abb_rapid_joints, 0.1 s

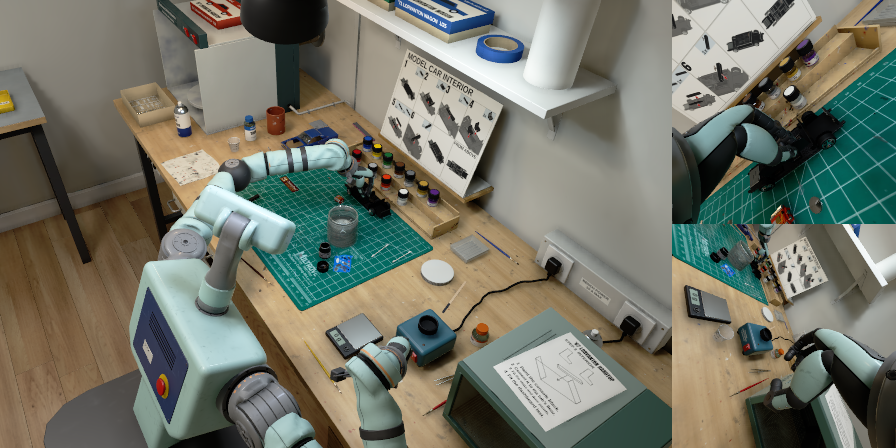R joints 25 83 58 140 140 -114 57, 392 -300 986, 27 -6 -96, 81 56 20, 19, tips 14 17 91, 14 62 92, 5 37 62. L joints 100 69 -68 67 98 -65 47, 766 332 840, 5 -9 -99, -100 -6 -5, 0, tips 13 -34 104, 20 -43 105, 5 -45 105. Torso joints 73. Base. Camera -71 -731 1889, 43 62 -66, 84 -54 3
T_ROB_R: MoveAbsJ [24.8,82.9,57.9,139.6,139.8,-113.7,56.6], vmax, fine, tool0;
T_ROB_R: g_MoveTo 19.4;
T_ROB_R: Set_thumb [13.6,17.2,90.6];
T_ROB_R: Set_index [14.2,61.6,92.0];
T_ROB_R: Set_middle [5.3,36.7,62.0];
T_ROB_L: MoveAbsJ [100.2,68.9,-68.2,66.7,97.5,-64.6,47.2], vmax, fine, tool0;
T_ROB_L: g_MoveTo 0.0;
T_ROB_L: Set_thumb [12.8,-33.9,104.3];
T_ROB_L: Set_index [20.0,-42.9,105.5];
T_ROB_L: Set_middle [5.0,-44.6,104.9];
Set_torso [72.9];
Set_base [0.0,0.0,0.0];

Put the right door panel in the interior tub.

T_ROB_R: g_MoveTo 19.3;
T_ROB_R: Set_thumb [13.6,17.0,90.6];
T_ROB_R: Set_index [14.1,61.7,92.0];
T_ROB_R: Set_middle [5.3,36.7,61.8];
T_ROB_L: MoveAbsJ [99.7,69.1,-68.2,66.9,97.3,-64.0,47.1], vmax, fine, tool0;
T_ROB_L: Set_thumb [15.3,-44.9,100.3];
T_ROB_L: Set_index [18.1,-36.2,102.8];
T_ROB_L: Set_middle [4.5,-39.8,102.7];
